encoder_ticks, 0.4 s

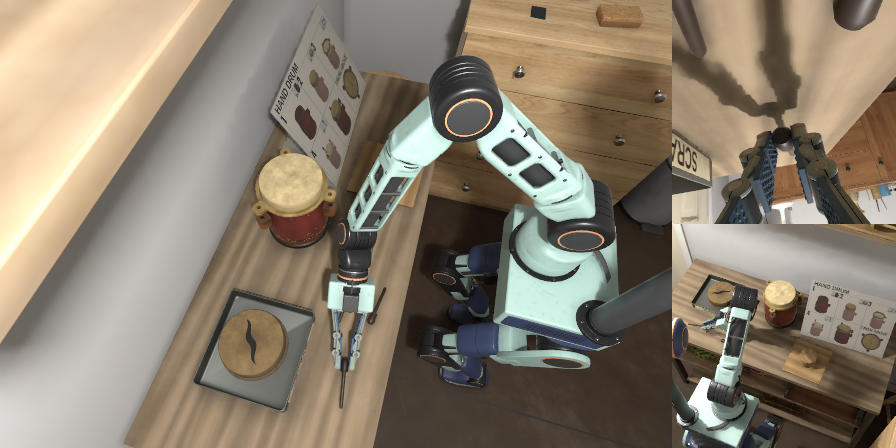R joints -3 43 14 119 74 43 24, 389 322 40, -13 76 -64, -98 -20 -3, 17. Torso joints 281. Base. Camera 344 481 950, 15 -46 -88, -96 -28 -2
2014,2541,2211,3404,2885,2535,2322,17,281,0,0,2048

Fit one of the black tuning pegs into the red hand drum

2042,2407,2202,3404,2779,2552,2184,0,281,0,0,2048
